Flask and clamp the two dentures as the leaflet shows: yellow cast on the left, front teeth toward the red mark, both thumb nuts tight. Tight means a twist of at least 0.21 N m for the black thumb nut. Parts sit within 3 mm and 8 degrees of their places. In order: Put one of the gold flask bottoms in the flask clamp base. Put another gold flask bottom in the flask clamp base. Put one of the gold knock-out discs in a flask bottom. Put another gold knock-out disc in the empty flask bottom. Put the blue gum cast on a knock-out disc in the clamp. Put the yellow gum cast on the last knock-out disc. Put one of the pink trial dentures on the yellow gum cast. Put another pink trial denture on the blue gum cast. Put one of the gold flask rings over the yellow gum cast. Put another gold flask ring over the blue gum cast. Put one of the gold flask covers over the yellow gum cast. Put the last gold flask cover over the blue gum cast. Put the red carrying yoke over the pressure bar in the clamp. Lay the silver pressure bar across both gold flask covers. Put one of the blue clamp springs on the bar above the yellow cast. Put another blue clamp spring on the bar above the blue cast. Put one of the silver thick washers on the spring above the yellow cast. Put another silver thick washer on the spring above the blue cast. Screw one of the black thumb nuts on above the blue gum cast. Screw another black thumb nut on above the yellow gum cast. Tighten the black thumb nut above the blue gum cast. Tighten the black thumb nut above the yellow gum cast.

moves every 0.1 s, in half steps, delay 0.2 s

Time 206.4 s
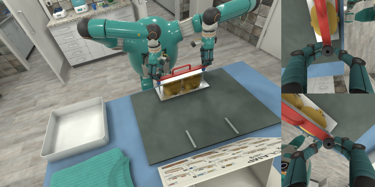C544 R500631414499600499449498414031t500476645i512523647m488524646e428560427 L566630430500600501485499599032t500525646i512476647m488476647e627582471

R496500500500390500500t500499501e488524486 L498500500500388500500
R498500498500390500500 L500500500502388500500
R498500498498388500500 L500500500502388500500
R498500498498390500500e490528486 L500500498502390500500
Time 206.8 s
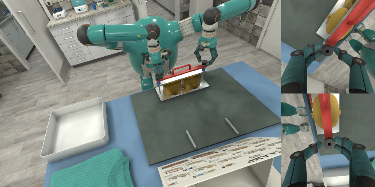C544 R499631414500600498537498407032t500475645i512524647m488524646e425567423 L566630430499600501412499548032t500525646i512476647m488476647e627581472

R498500496500390502500 L500500500502390498500
R498500498500388502500e498524488 L500500500502388498500e498492504
R500500498498388502500 L500500500500388500500
R500500496498390500500 L500498500500388500500
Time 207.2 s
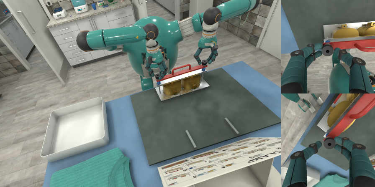C544 R499631413502600498589498455032t500474646i512524647m488524646e423572420 L566630430499600501402499478032t500525646i512476647m488476647e627581472

R502500496500388502500e502524488 L500500500502388500500
R502500496500388502500 L500502498502388500500
R502500498500390502500 L500500500502388500500
R502502498498388500500e502524490 L500500500502388500500
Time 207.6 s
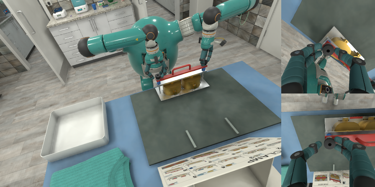C544 R499631413503600499594498534032t500474646i512524647m488524646e423578418 L566630430499600500450499414032t500525646i512476647m488476647e627580473

R502500498498390500500 L502500500502390498500
R504500500498390502500 L502500500502390498500e498492502
R504500500500388502500 L500500500502388500500
R504500500500390502500e512518492 L500500500500390500500
